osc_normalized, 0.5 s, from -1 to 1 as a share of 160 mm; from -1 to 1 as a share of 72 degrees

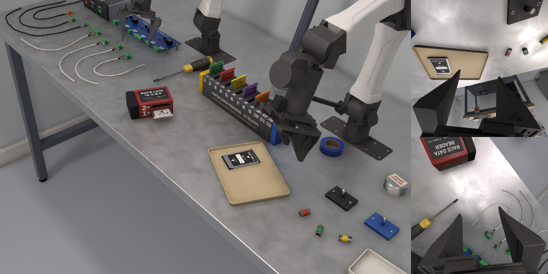R 350 -311 130, 37 14 -92, 81 -54 24, 75. L 339 301 109, 38 2 -93, 42 89 19, 75. Camera 1086 799 839, -53 -57 -63, -75 66 4

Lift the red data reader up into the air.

[0.036, 0.091, -0.010, 0.016, -0.014, 0.150, -1.00, 0.171, -0.201, 0.040, -0.079, 0.002, 0.031, 0.74]
